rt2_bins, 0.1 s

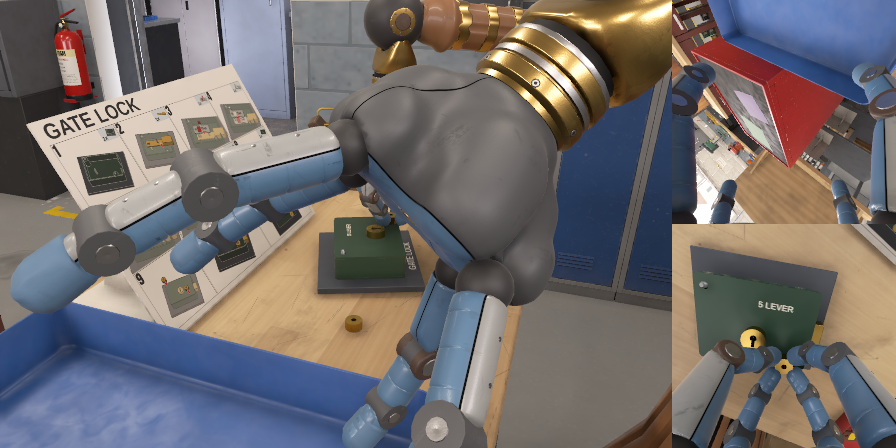R 526 -110 918, 0 0 -100, -48 -87 0, 18, tips 0 -18 177, 18 1 178, -1 19 178, -19 0 178. L 586 482 1090, 69 32 -64, -49 -45 -75, 195, tips 0 110 179, 110 0 179, 0 -110 179, -110 0 179. Base. Camera 517 700 1274, 10 -90 -42, -99 -10 -2

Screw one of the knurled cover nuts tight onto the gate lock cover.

0 128 128 129 128 128 128 229 128 127 128 128 128 128 128 128 128 127 128 128 128 128 128 128 128 128 0 128 128 128 128 128 128 128 128 128 128 128 128 128 128 128
